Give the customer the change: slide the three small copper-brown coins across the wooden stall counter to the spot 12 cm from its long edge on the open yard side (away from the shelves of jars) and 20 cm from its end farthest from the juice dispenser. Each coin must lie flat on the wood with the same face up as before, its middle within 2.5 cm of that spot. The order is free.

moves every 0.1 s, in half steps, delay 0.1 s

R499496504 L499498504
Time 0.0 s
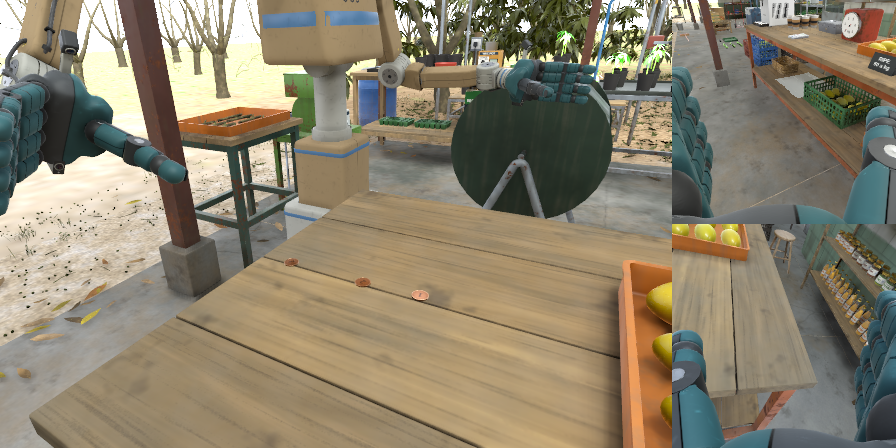C524 R427534371563529428433472431156t500404681i543593684m514593684r486593684l457593684e394454476 L660541556554506416416502446156t500597680i543407683m514407683r486407683l457407683e554533653

R507498506498502499500
R516502510497504497500
R530512518498510493500
R547520525496514491500
R564528531497520489500
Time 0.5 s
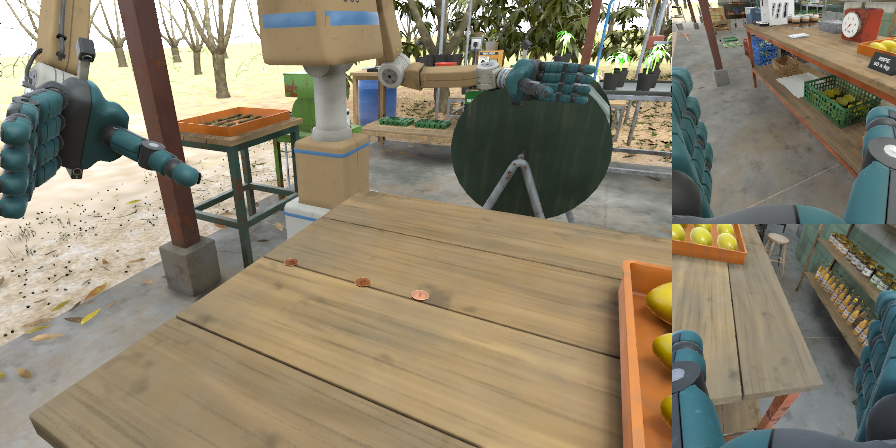C524 R432537373560526424429473435156t500404681i543593684m514593684r486593684l457593684e393455477 L660541556554507416416502446156t500597680i543407683m514407683r486407683l457407683e554533653

R579534539497524487500
R586536543499526487500
R588534544501526488500
R586534541505526489500
R586532541509526490500
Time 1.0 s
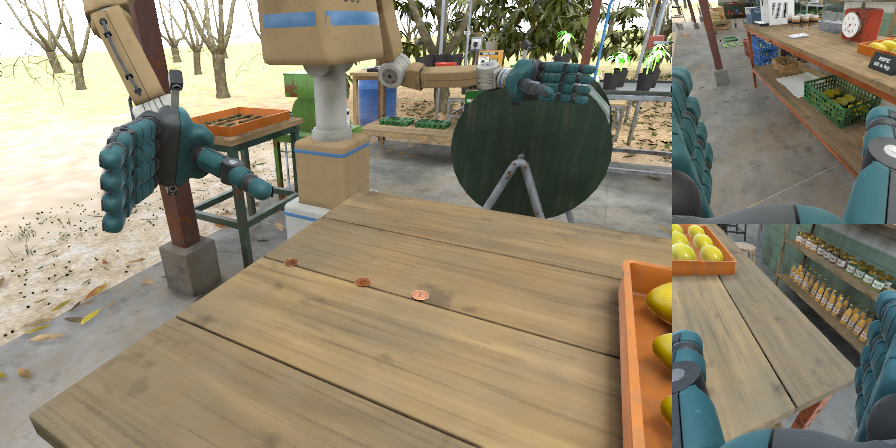C524 R454546383543519412413482454156t500404681i543593684m514593684r486593684l457593684e391470484 L660541556554507416416502446156t500597680i543407683m514407683r486407683l457407683e554533653

R586530541512526493500
R586528541514526493500
R588528542518526494500
R589528540523524498500
R587526538527522501500
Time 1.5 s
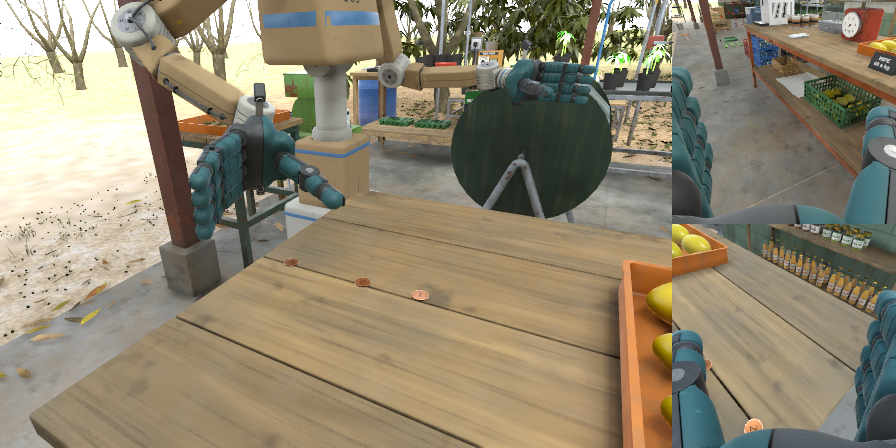C524 R477555394521528406403493477156t500404681i543593684m514593684r486593684l457593684e398498495 L661541556555507416416502445156t500597680i543407683m514407683r486407683l457407683e553533653

R581522536528520503500
R572518532528516503500
R559514526526514505500 L499496502
R542508520520510503500
R527504515514506502500
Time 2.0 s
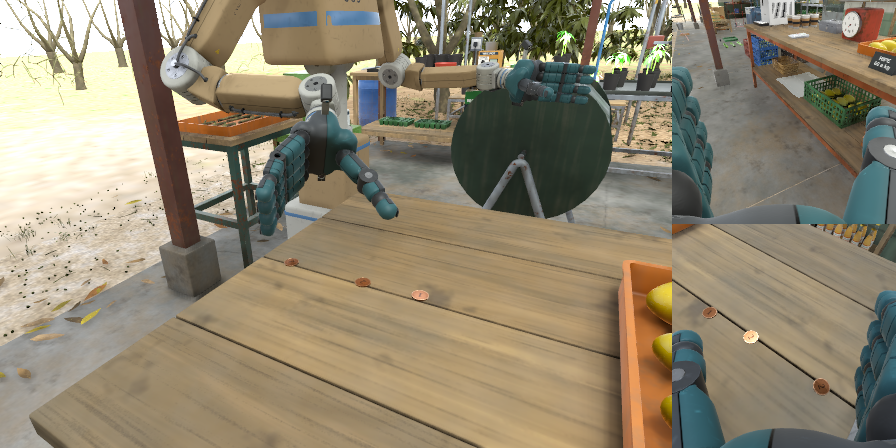C524 R497561402504550413401493492156t500404681i543593684m514593684r486593684l457593684e419519497 L661541556555507416416502445156t500597680i543407683m514407683r486407683l457407683e553534653

R512502509
R503498505502500501500
hold
hold
hold
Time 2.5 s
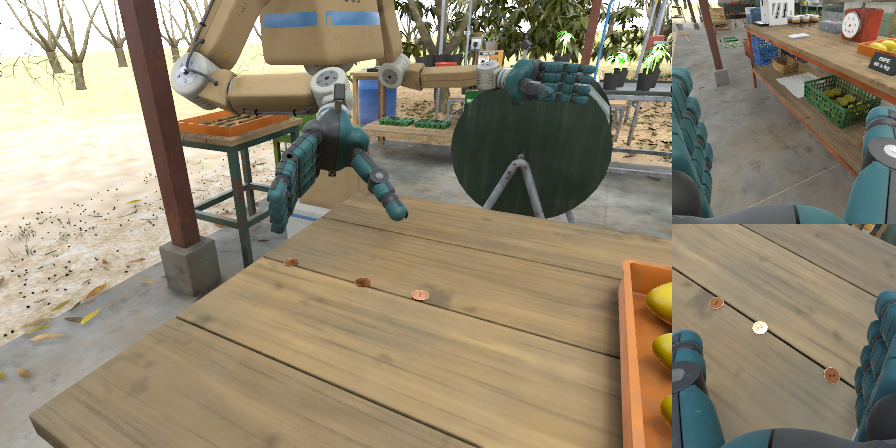C524 R500562403502554416401493493156t500404681i543593684m514593684r486593684l457593684e424522496 L661541556554507416416502445156t500597680i543407683m514407683r486407683l457407683e553534653

hold
hold
R497494503
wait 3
R502506499
R508518492
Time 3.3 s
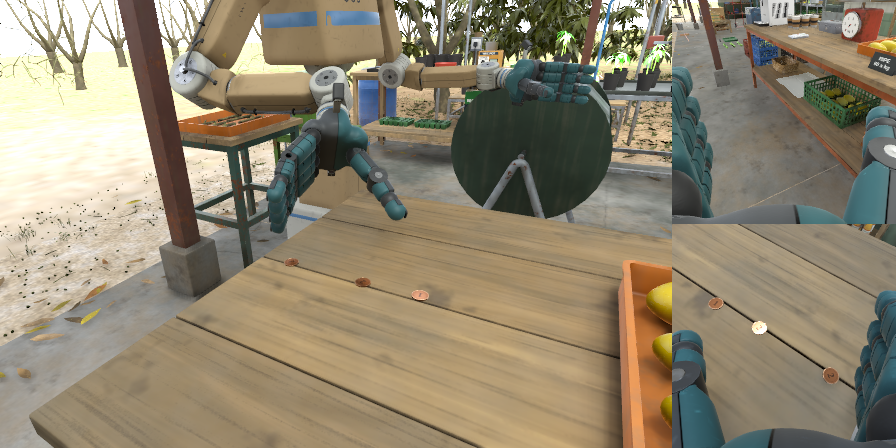C524 R499562403502554416401493493156t500404681i543593684m514593684r486593684l457593684e423522496 L661541556554507416416502446156t500597680i543407683m514407683r486407683l457407683e553534653

R512530487
R512536487
R511536490
R506530493
R502526499
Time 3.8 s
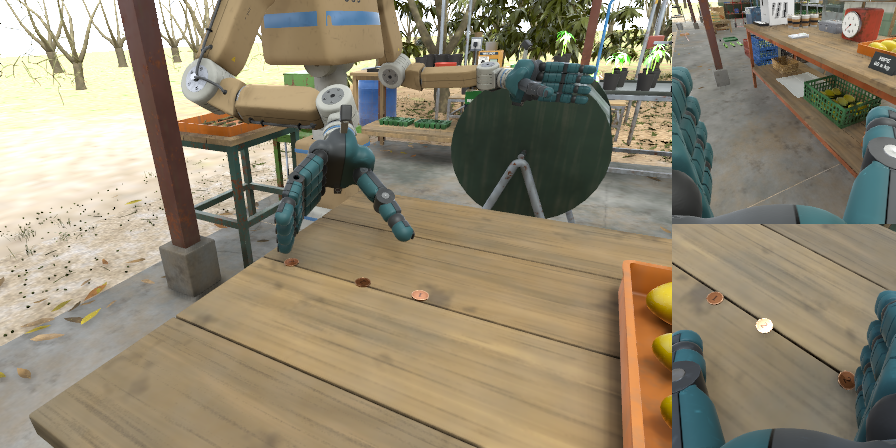C524 R502570400502554416401492493156t500404681i543593684m514593684r486593684l457593684e429526497 L661541556554507416416502446156t500597680i543407683m514407683r486407683l457407683e553534653

R501522502
R499518502
R497516503
R498514501
R496514501
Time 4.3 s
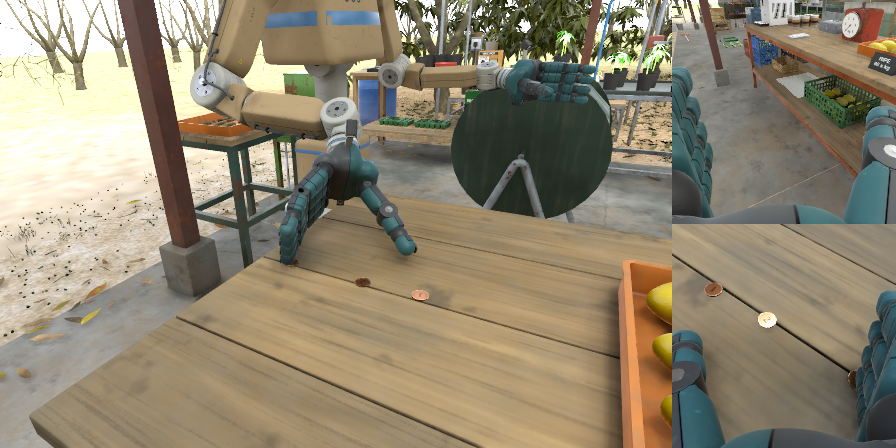C524 R503575399501553415401490493156t500404681i543594683m514594683r486594683l457594683e433528499 L661541557554507416416501445156t500597680i543407683m514407683r486407683l457407683e553533653

hold
Rl500498501
R495510503
R498506506503500490500
R506504510
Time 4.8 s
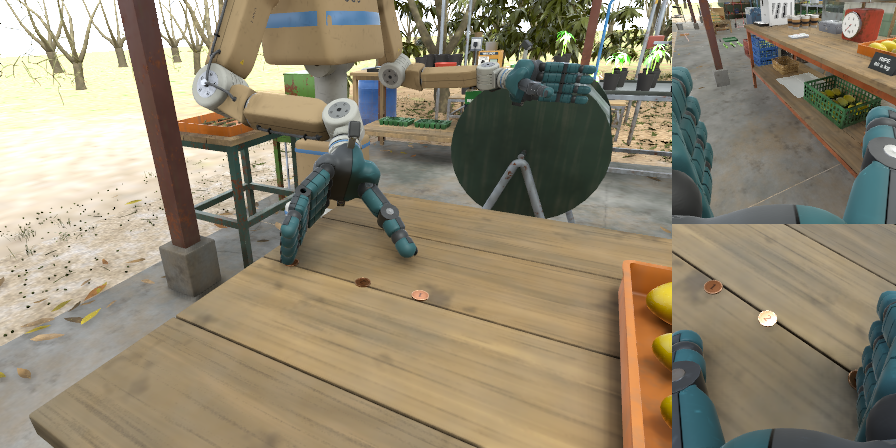C524 R504575399500553415401488493156t500404681i543595683m514595683r486595683l457595683e434529499 L661541556554506416416501446156t500597680i543407683m514407683r486407683l457407683e553534653

R518504517503498490500l500497502
R531506525503494490500
R541506534504492491500
R549506540506492491500l500495502
R562506547506490491500
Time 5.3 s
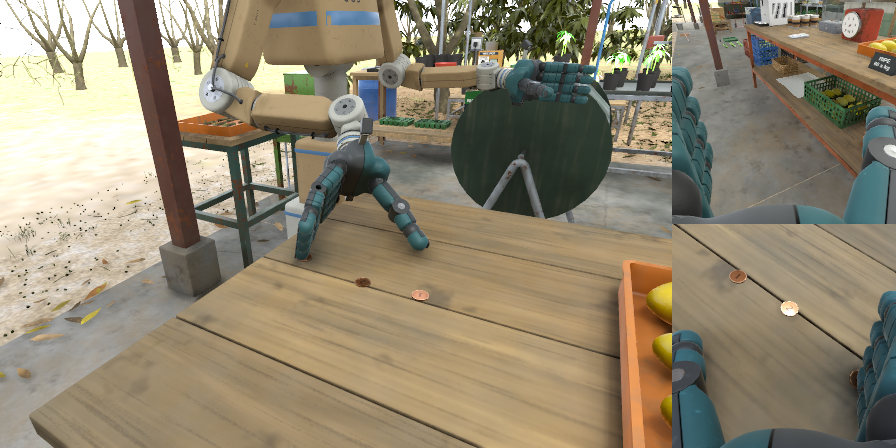C524 R511575405505555417402488487156t500404681i543596683m514596683r486596683l457596683e436531502 L661541556554507416416502445156t500597680i543407683m514407683r486407683l457407683e553534653

R571506554506486491500l500494502
R577506560508486492500
R581506561508486492500l500493503
R583506561508484492500
R581506563508484492500
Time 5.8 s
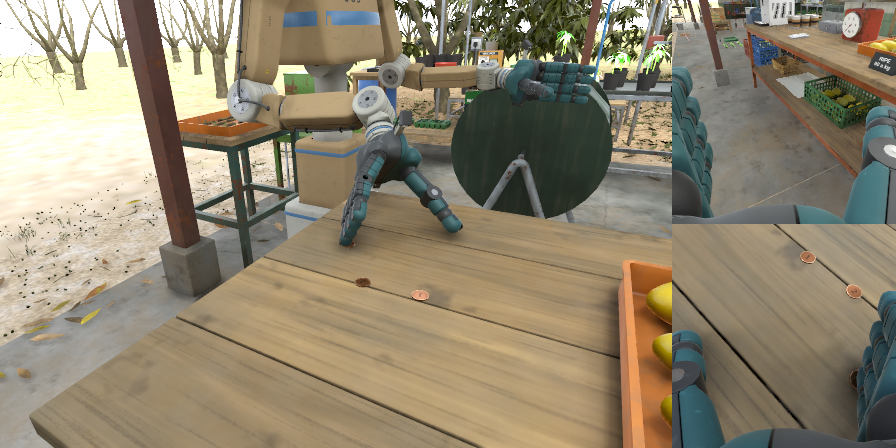C524 R530576419514559421404487473156t500404681i543595683m514595683r486595683l457595683e449537514 L661541556555507416416501445156t500597680i543407683m514407683r486407683l457407683e553534653

R579506562511484490500l500492503
R579506562511484490500
R579506560510484492500
R575508559510484492500l500491503
R571508554510486492500
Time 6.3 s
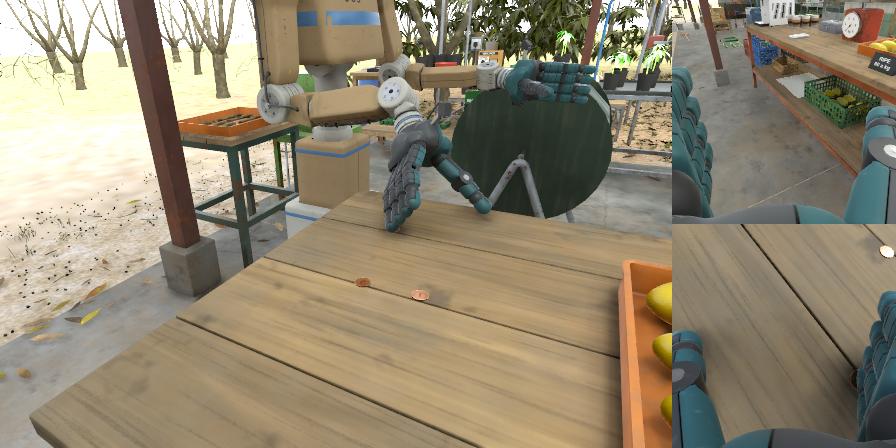C524 R551576435525564427410488458156t500404681i543595683m514595683r486595683l457595683e464540527 L661541557555506416416501445156t500597680i543407683m514407683r486407683l457407683e553534653

R561508549508488492500
R549506540509490490500l500490504
R539506533509490490500
R527508524
R516508517506496491500l500490504
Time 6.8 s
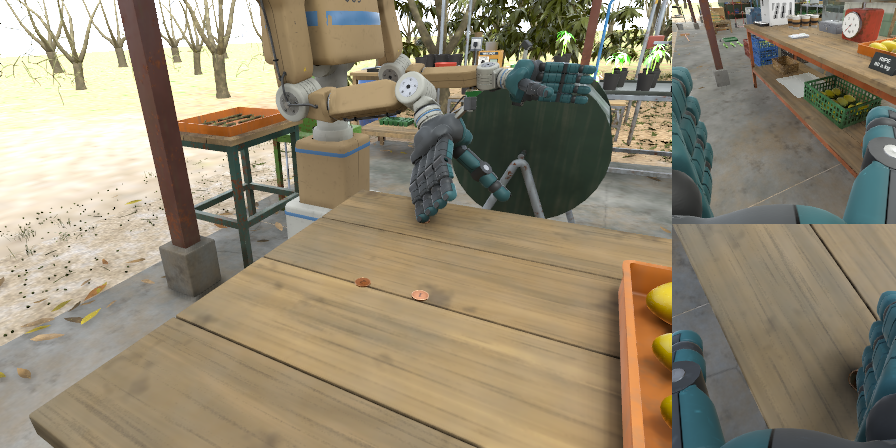C524 R566575445532567433415489449156t500404681i543595683m514595683r486595683l457595683e475539535 L661541557554506416416501445156t500597680i543407683m514407683r486407683l457407683e553534653

Rl500490504
Rl500490504
R498510501l500490504
hold
Rl500489504
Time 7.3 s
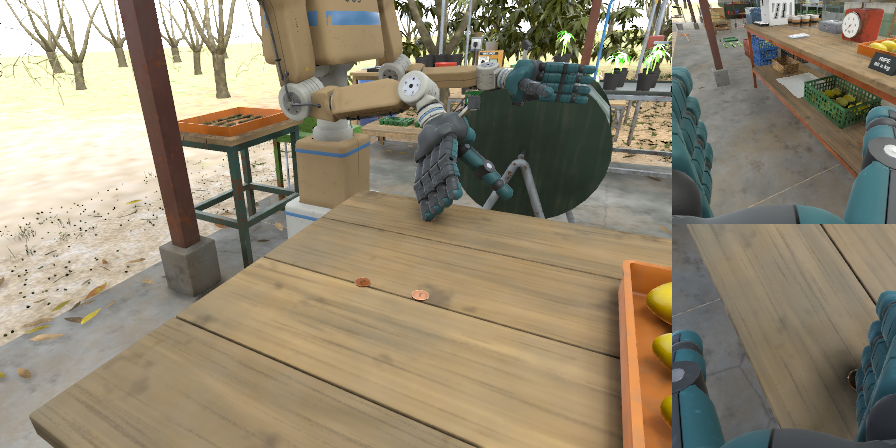C524 R567575447533567433415489448156t500404681i543594683m514594683r486594683l457594683e476539536 L661541557554506416416501446156t500597680i543407683m514407683r486407683l457407683e553534653

R498508501
R498498501
R496484499504502491500
R491462485500508492500
R482442466496516493500l500492503
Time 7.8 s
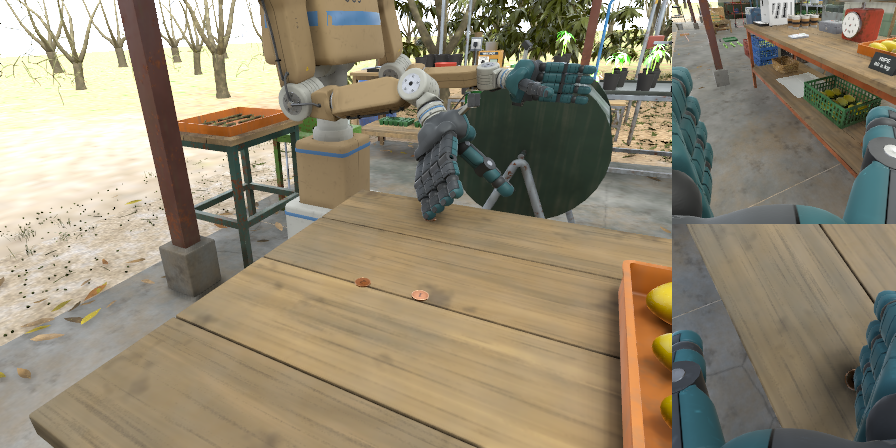C524 R567573447533567434415491449156t500404681i543592684m514592684r486592684l457592684e476539536 L661541556554507416416501446156t500597680i543407683m514407683r486407683l457407683e553534653

R467448444493520494500l500499500
R452470425493520496500l500501499
R444486415492518498500l500502499
R443488412492518498500
R442488414492518498500
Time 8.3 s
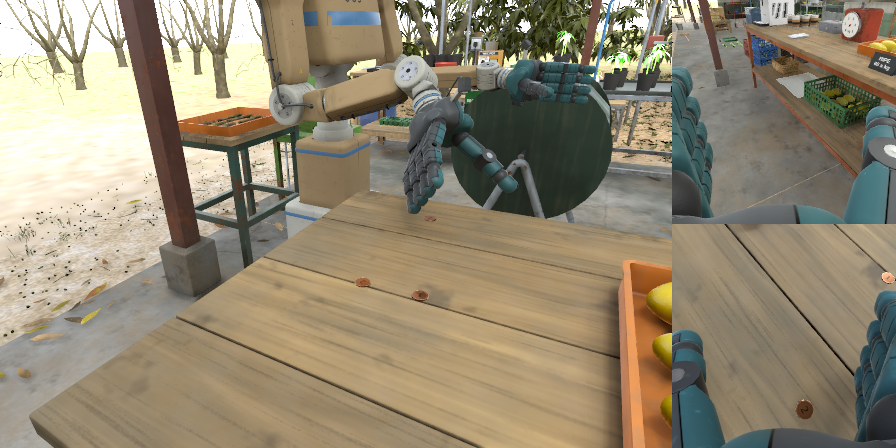C524 R557564428523562425407492464156t500404681i543593684m514593684r486593684l457593684e472540522 L661541556554507416416501446156t500597680i543407683m514407683r486407683l457407683e553534653

R441490416490518499500
R441490416490518499500
R441490416492520500500
R441488416492520498500
R443488419492518498500
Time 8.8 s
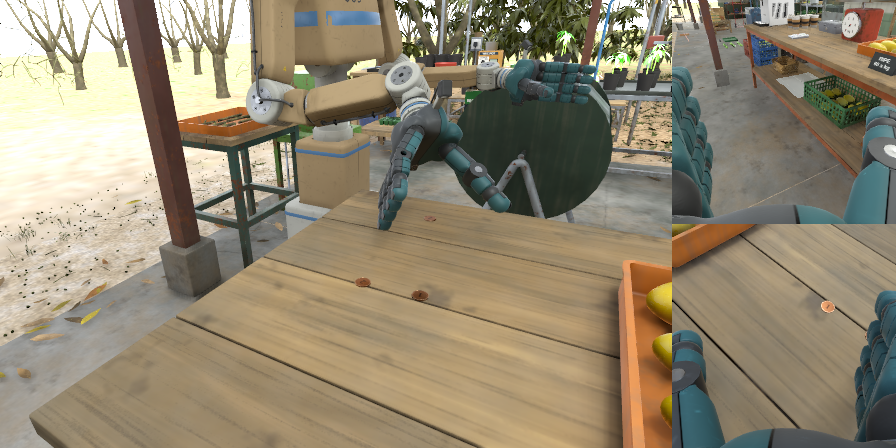C524 R542562405511556418402492482156t500404681i543593684m514593684r486593684l457593684e462536501 L661541556554507416416502446156t500597680i543407683m514407683r486407683l457407683e553533654

R444488423492516500500
R450488431494514500500
R463492451494512500500
R477492471496508501500
R489494489
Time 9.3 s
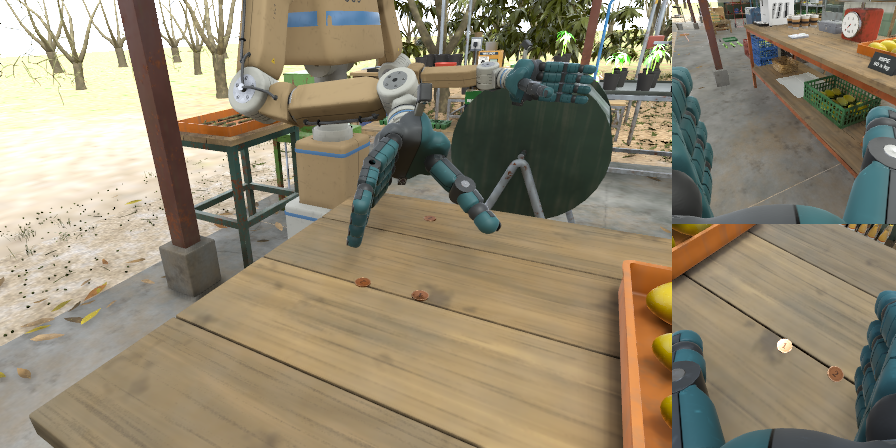C524 R529561387500551414400492495156t500404681i543593684m514593684r486593684l457593684e457530486 L661541556554507416416502446156t500597680i543407683m514407683r486407683l457407683e553533654

hold
hold
hold
hold
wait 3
R502508499
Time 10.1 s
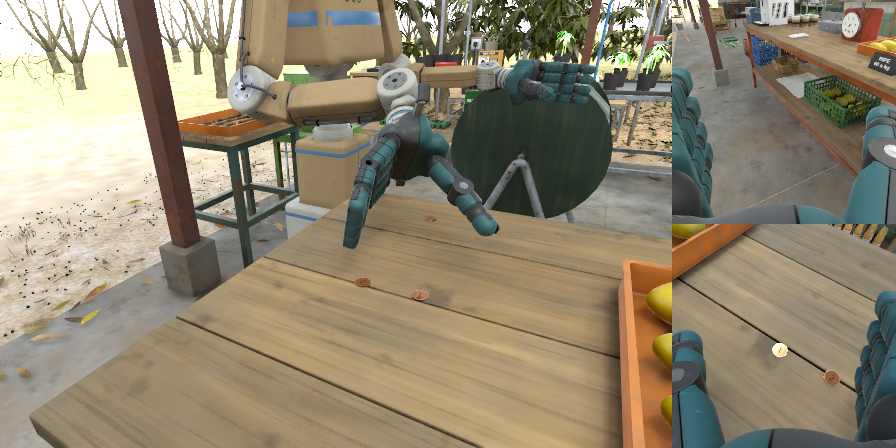C524 R529561386500551414400492496156t500404681i543593684m514593684r486593684l457593684e457529485 L661541556554507416416502446156t500597680i543407683m514407683r486407683l457407683e553534654

R506520493
R509532488
R512536487
R509536490
R504530493
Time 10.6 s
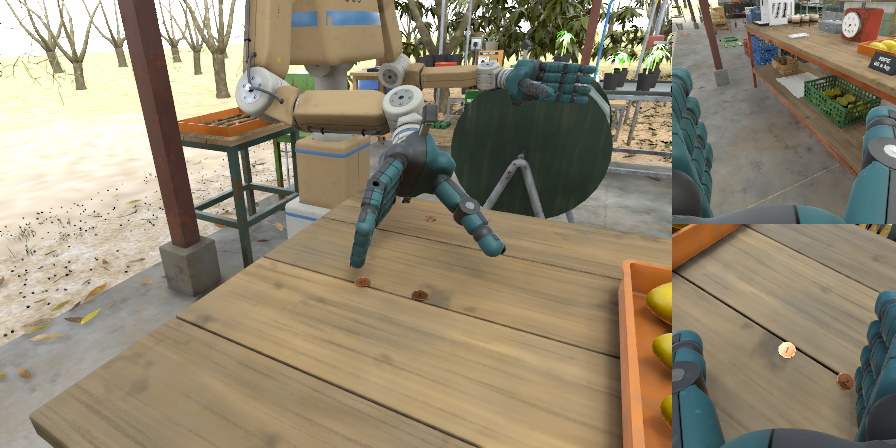C524 R531568383500551414400492496156t500404681i543593684m514593684r486593684l457593684e461530485 L661541556554507416416502446156t500597680i543407683m514407683r486407683l457407683e553534653

R501526498
R499522502
R499518504
R499512504
R500512508
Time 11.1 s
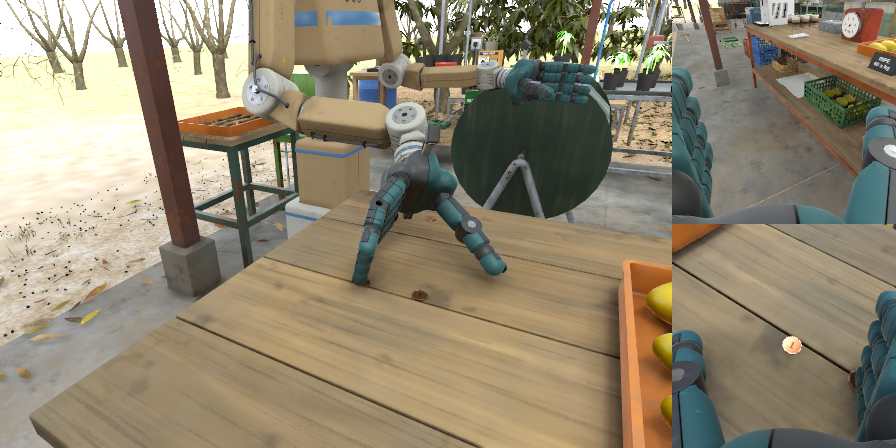C524 R532574382499551414401491495156t500404681i543594683m514594683r486594683l457594683e464531486 L661541556554507416416502446156t500597680i543407683m514407683r486407683l457407683e553533654

R502510515503498497500
R507508527503496495500
R513508537504494493500l500499501
R520508549506492493500
R526508559508490494500l500498501
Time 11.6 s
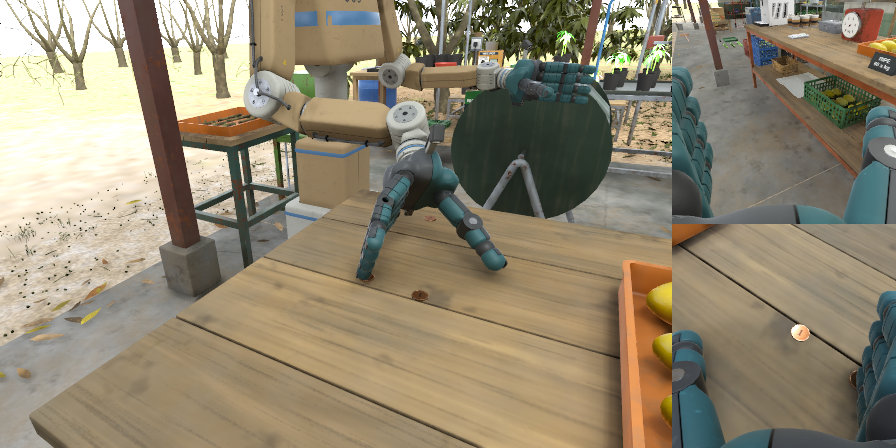C524 R535575387502552415401489491156t500404681i543595683m514595683r486595683l457595683e464532489 L661541556554506416416502446156t500597680i543407683m514407683r486407683l457407683e553534653

R531508570508490494500l500497501
R535508580510488494500
R539506589510484492500
R541506594512484493500l500496502
R542506598512484493500
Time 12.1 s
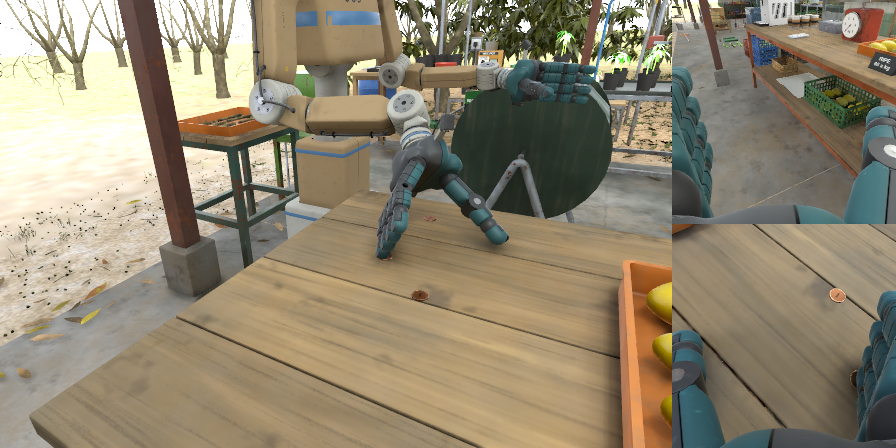C524 R544575407513557419403488477156t500404681i543595683m514595683r486595683l457595683e464537501 L661541556554506416416501446156t500597680i543407683m514407683r486407683l457407683e553534653

R542508598512482495500
R541506596512482495500l500495502
R540506591512484493500
R534506581512486493500l500494502
R529506572512488495500
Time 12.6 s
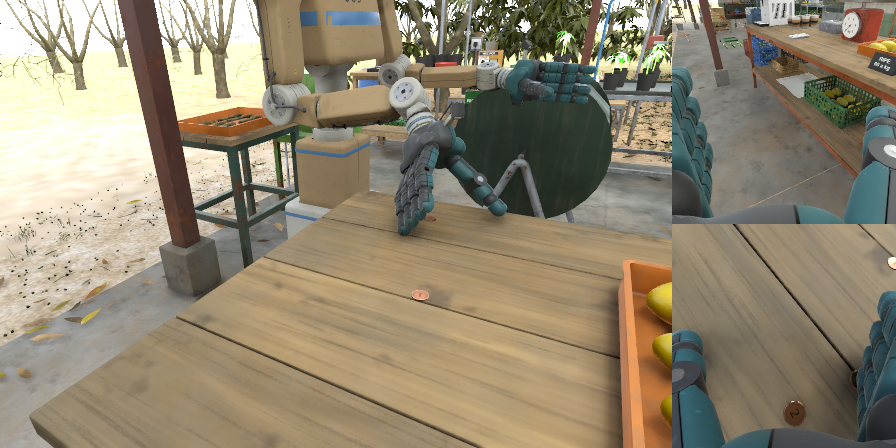C524 R556575431524564427409489460156t500404681i543595683m514595683r486595683l457595683e468540521 L661541557554506416416501445156t500597680i543407683m514407683r486407683l457407683e553534653

R524506558510490494500
R519506546508492494500l500494503
R512506534
R505506522506498493500l500493503
R501506511
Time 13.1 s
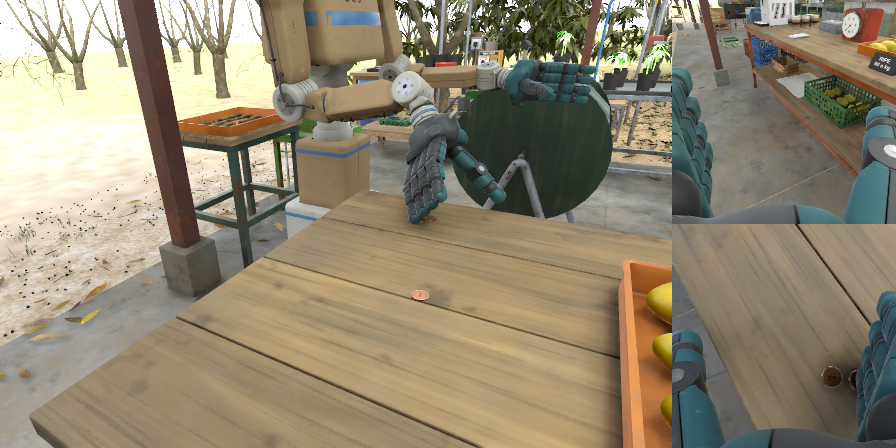C524 R561575444529567431412490453156t500404681i543594683m514594683r486594683l457594683e473539534 L661541557554506416416501445156t500597680i543407683m514407683r486407683l457407683e553534653

hold
hold
R496506501504500493500
hold
Rl500492502
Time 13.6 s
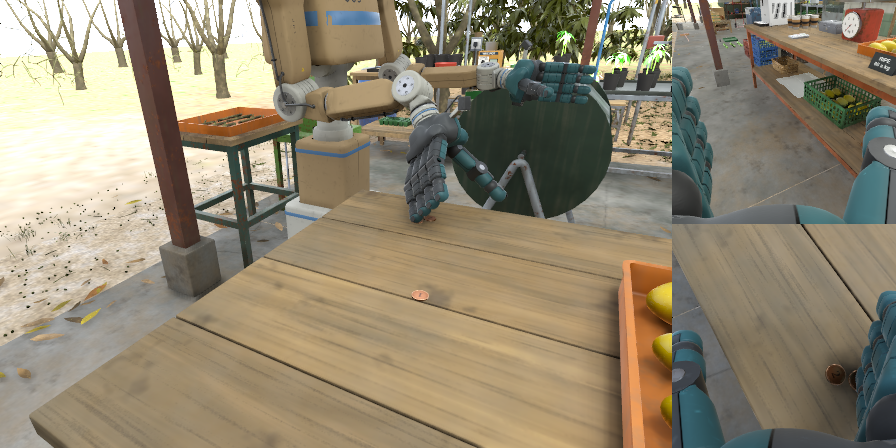C524 R562575444530567432413490452156t500404681i543594683m514594683r486594683l457594683e473539535 L661541557554506416416501446156t500597680i543407683m514407683r486407683l457407683e553534653

R496506501l500492503
R496494501
R497478497504502493500
R495454478500508494500
R491438454495514495500l500497501
R485452426493516496500l500501500
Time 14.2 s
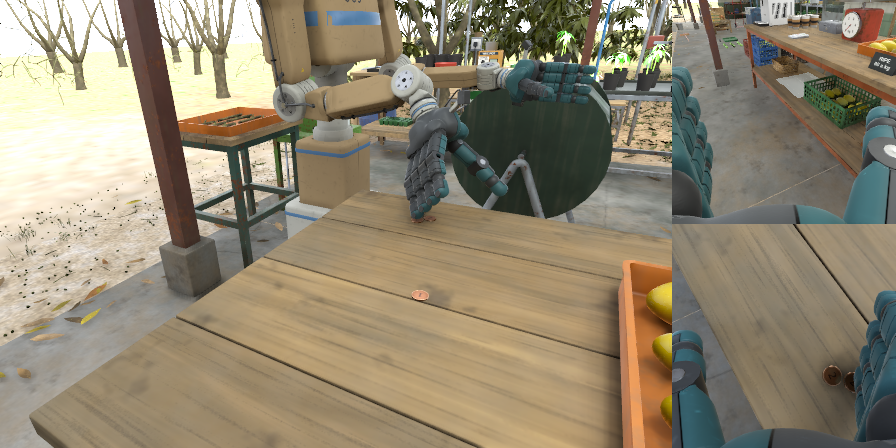C524 R561570443529567432411492454156t500404681i543592684m514592684r486592684l457592684e473539533 L661541556554506416416501446156t500597680i543407683m514407683r486407683l457407683e553534653

R479472401492516498500
R474486388492516498500
R474488388492516498500
R474490394494516498500
R474488394492514498500
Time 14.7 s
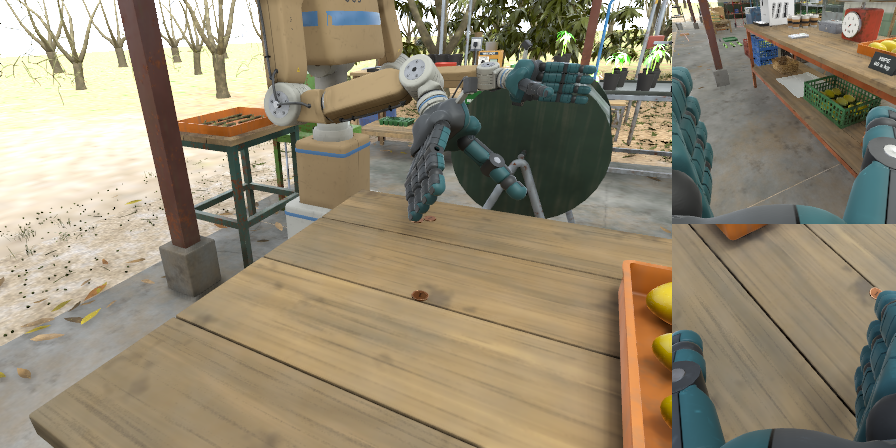C524 R557563417521562424405493468156t500404681i543593684m514593684r486593684l457593684e471538506 L661541556554507416416501446156t500597680i543407683m514407683r486407683l457407683e553534653

R474488394492514498500
R474488394492514498500
R477488401494514500500
R478490411494514500500
R482490433494510498500
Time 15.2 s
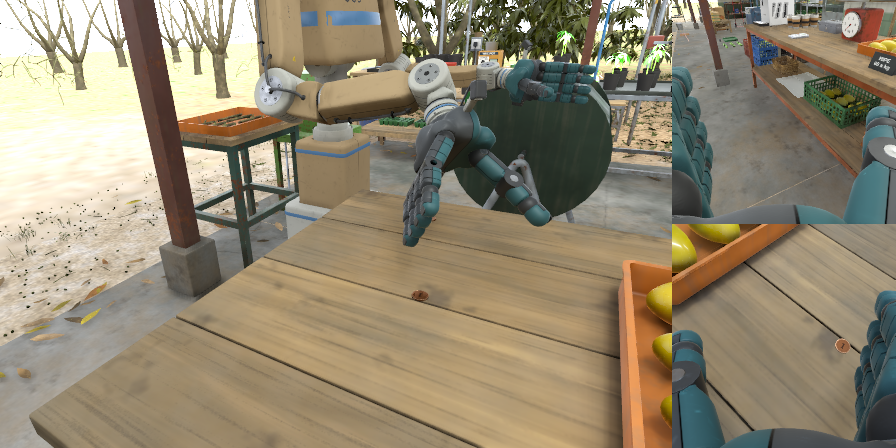C524 R551561388511557419402493482156t500404681i543593684m514593684r486593684l457593684e471530483 L661541556554507416416502446156t500597680i543407683m514407683r486407683l457407683e553534654

R487494462496506499500
R493494486
R498496499
hold
R501498504
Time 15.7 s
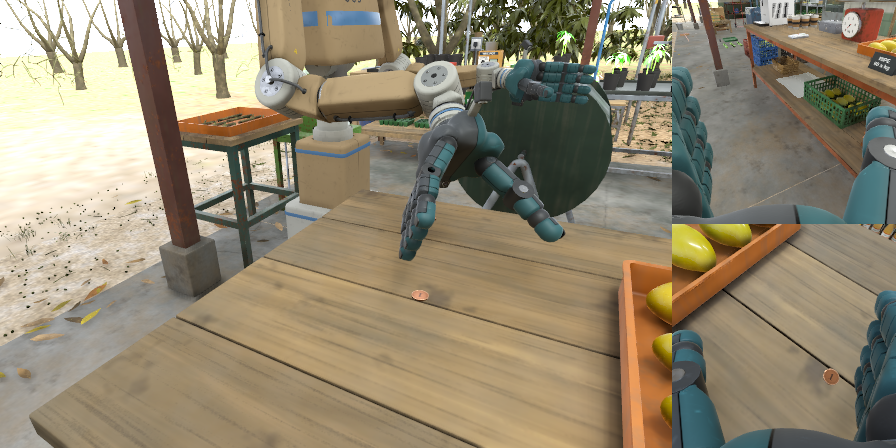C524 R548560377507555417401493487156t500404681i543593684m514593684r486593684l457593684e473526477 L661541556554507416416502446156t500597680i543407683m514407683r486407683l457407683e553534654

hold
hold
R502508499
R506520493
R509532490
